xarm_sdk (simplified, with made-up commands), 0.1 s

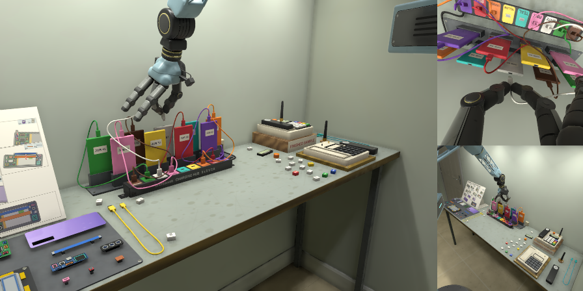R 665 678 1043, 32 20 -93, -68 73 -8, 0, tips 0 -11 175, 30 124 157, 0 11 178, -30 126 155. Base. Camera -398 589 1231, 95 -9 -29, -9 -100 0
arm.set_servo_cartesian([664.5, 677.9, 1042.5, -175.3, 21.4, -135.2])
arm.set_gripper_position(0)
arm.move_thumb(0.0, -11.1, 175.3)
arm.move_index(30.3, 124.3, 156.8)
arm.move_middle(0.0, 11.4, 177.7)
arm.move_ring(-30.3, 126.2, 155.3)
base.move(0.0, 0.0, 0.0)

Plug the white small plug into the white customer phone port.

arm.set_servo_cartesian([667.7, 675.3, 1037.5, -175.3, 21.8, -135.1])
arm.move_thumb(0.0, -5.8, 173.3)
arm.move_index(30.3, 124.5, 156.6)
arm.move_middle(0.0, 2.3, 173.7)
arm.move_ring(-30.3, 125.7, 155.8)
